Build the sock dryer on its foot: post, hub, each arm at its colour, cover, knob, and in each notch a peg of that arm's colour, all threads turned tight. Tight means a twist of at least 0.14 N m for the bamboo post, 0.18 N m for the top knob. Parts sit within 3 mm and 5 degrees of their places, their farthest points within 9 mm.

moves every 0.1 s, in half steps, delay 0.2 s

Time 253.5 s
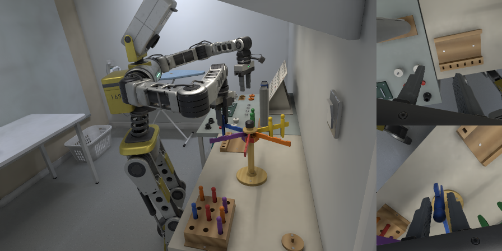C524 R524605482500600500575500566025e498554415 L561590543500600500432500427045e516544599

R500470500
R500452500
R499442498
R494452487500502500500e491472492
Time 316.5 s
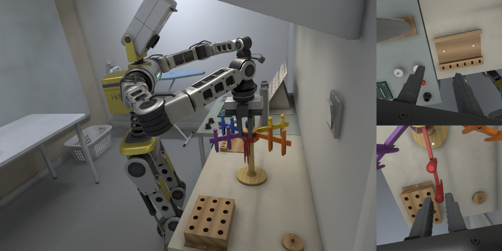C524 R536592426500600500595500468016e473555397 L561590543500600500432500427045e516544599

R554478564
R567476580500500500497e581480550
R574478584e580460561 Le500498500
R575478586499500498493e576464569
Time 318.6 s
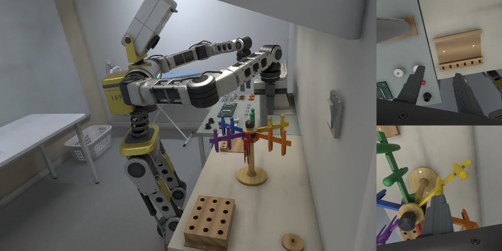C524 R567594461500600499595500468000e506552425 L561590543500600500432500427045e516544599

R500520500
hold
R499520498
hold
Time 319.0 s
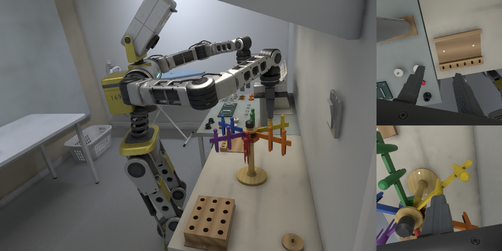C524 R567595461502600500595498468000e505553425 L561590543501600500432500427045e516544599

hold
R497506500500500503510
R497488500500500503508
R499460498
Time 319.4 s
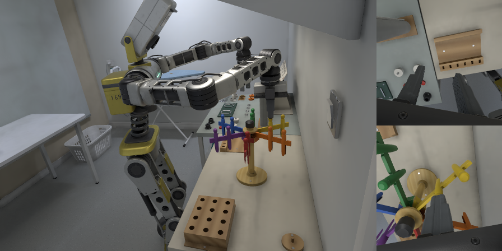C524 R567595461501600500595499468009e505553425 L561590543501600500432500427045e516544599

R495436497500500500505
R480442483
R461462463500500500511e471470459
R437482441e445478431
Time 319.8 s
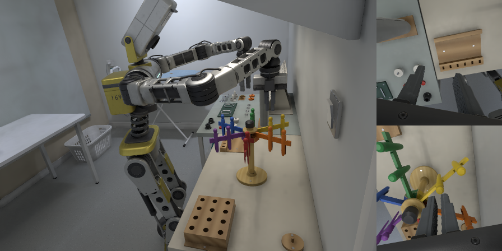C524 R565584460501600499595499468011e505548424 L561590543500600500432500427045e516544599

R418494425501500502508
R409502417
R408500413500500500508
R405500412
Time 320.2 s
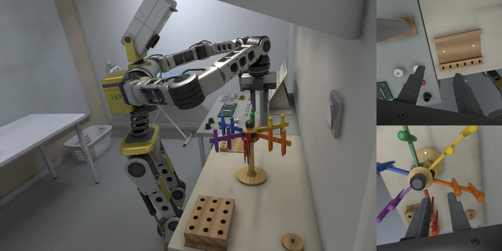C524 R549582445501600500595499468027e490546407 L561590543500600500432500427045e516543599

R405500412500500503509
R405500412
R405500412500500503508
R405500412
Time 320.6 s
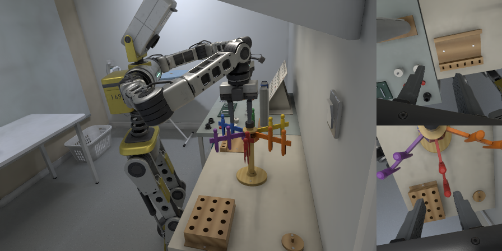C524 R528582426500600500595499468044e467549395 L561590543500600500432500427045e516543599

R407500414500500500506
R415500420
R425500430
R448500450
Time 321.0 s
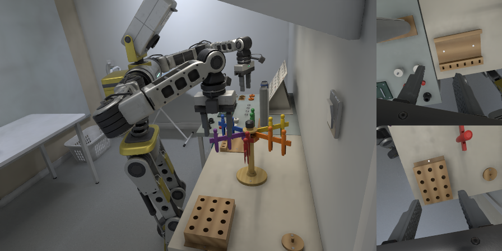C524 R508582407501600500595499468058e442551391 L561590543500600500432500427045e516543599

R467500470
R486500486
R496500495498500501503
hold
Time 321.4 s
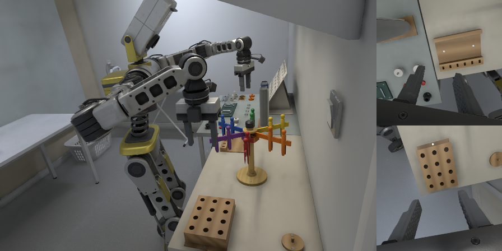C524 R500582400501600500595499468058e432552391 L561590543500600500432500427045e516543599

hold
hold
hold
hold
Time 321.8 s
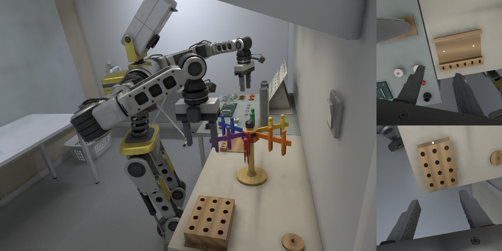C524 R500582400500600499595500468061e433552391 L561590543500600500432500427045e516543599

hold
hold
hold
hold
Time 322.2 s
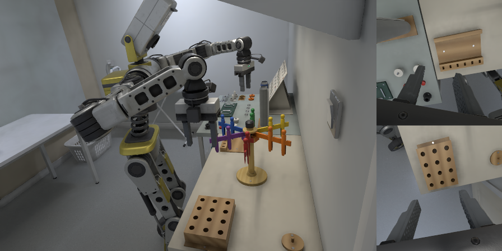C524 R500582400500600499595500468061e433552391 L561590543500600500432500427045e516543599

hold
hold
hold
hold
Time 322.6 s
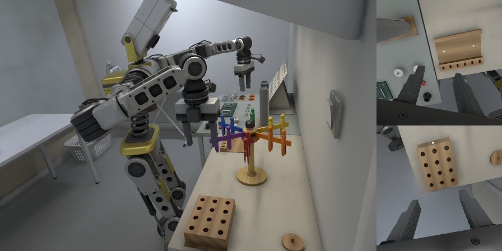C524 R500582400500600499595500468061e433552391 L561590543500600500432500427045e516543599

done
